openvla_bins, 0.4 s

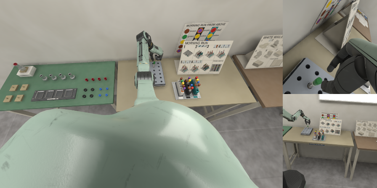R 128 -315 932, 0 45 90, 99 -11 5, 13, tips 19 34 148, 21 79 150, 8 52 89, -13 48 80. Base. Camera 853, 0 -43 -90

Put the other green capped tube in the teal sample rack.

125 126 130 129 128 130 29 128 128 128 128 128 128 128 128 128 128 128 128 128 128 128
